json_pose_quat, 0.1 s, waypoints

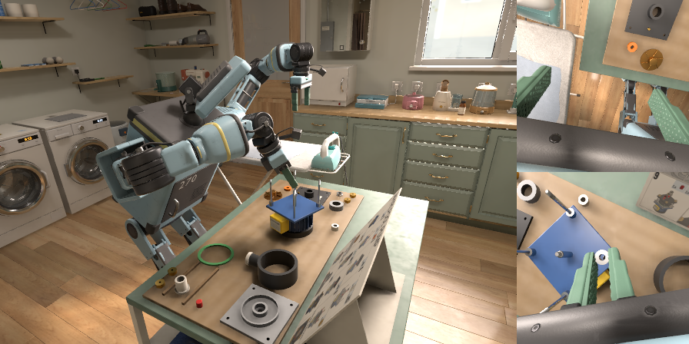R 556 -60 226, 37 30 -88, 63 -77 0, 14. L 387 380 361, 0 0 -100, 0 -100 0, 110. Base. Camera 931 -845 633, -49 78 -39, 86 52 -5
{"right": {"position": [0.556, -0.060, 0.226], "rotation": [0.083, -0.913, -0.325, -0.234], "gripper": 0.014}, "left": {"position": [0.387, 0.380, 0.361], "rotation": [0.000, 1.000, 0.000, 0.000], "gripper": 0.110}, "base": [0.000, 0.000, 0.000]}

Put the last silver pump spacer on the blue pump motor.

{"right": {"position": [0.556, -0.060, 0.216], "gripper": 0.006}, "left": {"position": [0.388, 0.380, 0.361]}}
